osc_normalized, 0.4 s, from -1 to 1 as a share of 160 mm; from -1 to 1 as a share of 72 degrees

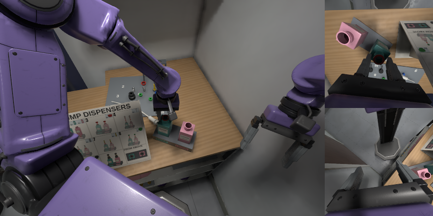R 362 -146 312, -48 0 -88, 0 100 0, 94. L 424 180 170, 0 0 -100, -51 86 0, 43. Base. Head 28 54. Camera 115 34 700, 52 27 -81, 46 -89 0

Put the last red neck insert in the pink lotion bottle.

[0.000, 0.000, 0.000, 0.000, 0.000, 0.000, -1.00, 0.038, 0.031, 0.094, -0.005, 0.009, -0.038, -0.08, 0.000, 0.000, 0.000, 0.000, 0.000]
